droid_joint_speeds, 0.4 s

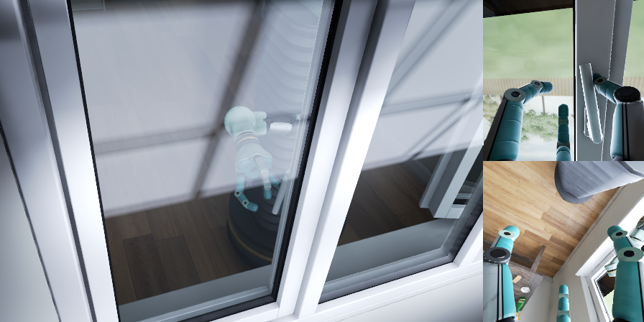R joints 116 10 -82 98 -103 120 141, 379 28 1291, 0 0 -100, 0 100 0, 142, tips 0 -82 147, 71 41 147, -71 41 147. L joints 21 28 -6 83 -13 -108 50, 483 623 999, 10 97 -23, -89 -1 -46, 58, tips 0 54 149, 25 -14 146, -24 -14 147. Torso joints 487. Camera 861 1278 1722, -33 -70 -63, -93 36 8

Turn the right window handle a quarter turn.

[0.00, 0.02, 0.02, 0.04, 0.00, 0.00, 0.03, 0.00, 0.000, 0.000, 0.000, 0.000, 0.000, 0.000, 0.000, 0.000, 0.000, 0.03, 0.00, 0.04, 0.11, -0.14, 0.16, 0.44, 0.84, 0.000, -0.042, -0.025, 0.000, 0.000, 0.000, 0.000, 0.000, 0.000, 0.001]
